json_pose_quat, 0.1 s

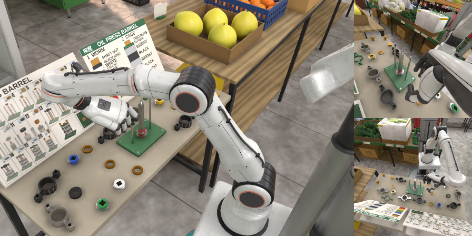R 579 -73 150, 10 -35 -93, -95 -32 2, 30, tips 22 30 158, 23 102 158, 9 62 105, -14 57 94, -30 55 85. Base. Camera 73 635 959, 27 -69 -67, -91 -41 6
{"arm": {"position": [0.579, -0.073, 0.150], "rotation": [0.115, 0.799, -0.571, 0.147], "gripper": 0.030, "thumb": [0.022, 0.030, 0.158], "index": [0.023, 0.102, 0.158], "middle": [0.009, 0.062, 0.105], "ring": [-0.014, 0.057, 0.094], "little": [-0.030, 0.055, 0.085]}, "base": [0.000, 0.000, 0.000]}

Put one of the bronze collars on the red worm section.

{"arm": {"position": [0.605, -0.061, 0.142], "rotation": [0.105, 0.809, -0.559, 0.149], "gripper": 0.028, "thumb": [0.023, 0.032, 0.155], "index": [0.024, 0.100, 0.156], "little": [-0.030, 0.056, 0.084]}}
